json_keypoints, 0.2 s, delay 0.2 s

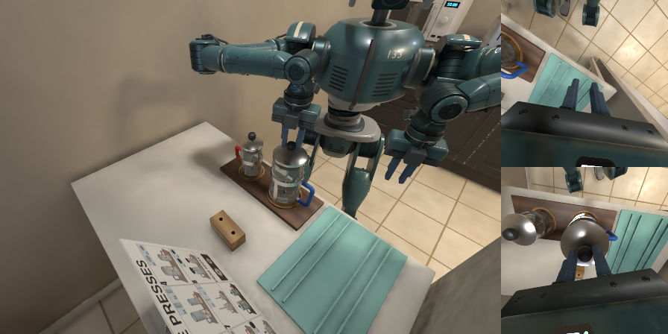R 361 -138 1036, 0 1 -100, 5 100 1, 30. L 348 141 1001, -1 0 -100, 4 100 0, 22. Base. Camera 873 -52 1424, -67 -28 -68, -38 93 0
{"right": {"points": [361.5, -138.4, 1155.6, 360.1, -162.4, 1035.5, 362.7, -112.9, 1035.8]}, "left": {"points": [349.1, 140.8, 1120.6, 349.1, 161.6, 1000.5, 347.5, 119.6, 1000.6]}, "base": [0.0, 0.0, 0.000]}

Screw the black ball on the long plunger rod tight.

{"right": {"points": [361.7, -138.4, 1155.7, 368.0, -161.7, 1035.6, 354.7, -113.8, 1035.9]}, "left": {"points": [349.4, 141.1, 1120.1, 349.4, 161.9, 1000.1, 347.8, 120.0, 1000.1]}, "base": [0.0, -0.1, 0.000]}
